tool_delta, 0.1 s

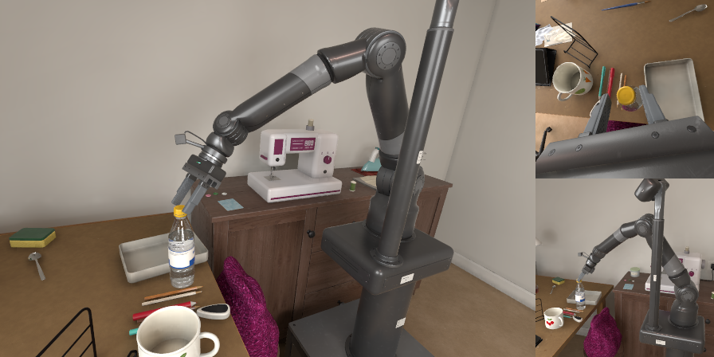R -186 293 629, -45 80 -40, -66 0 75, 48. Camera 516, 2 32 95, 100 -7 0

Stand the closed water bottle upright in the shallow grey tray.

R500500512499503501500
